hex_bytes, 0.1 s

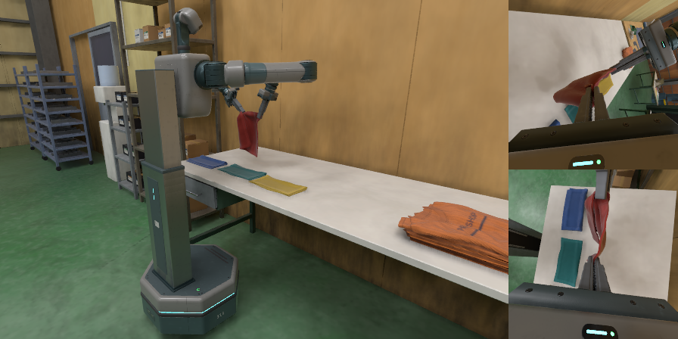R 33 236 1872, -35 93 15, 70 16 70, 3. L -77 219 1984, 55 61 -58, 21 -77 -61, 6. Base. Camera 1356, 0 30 96, 100 1 0

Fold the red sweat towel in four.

8017F27F18007F0804FFF7F77FA8037F8804808FFF800800800
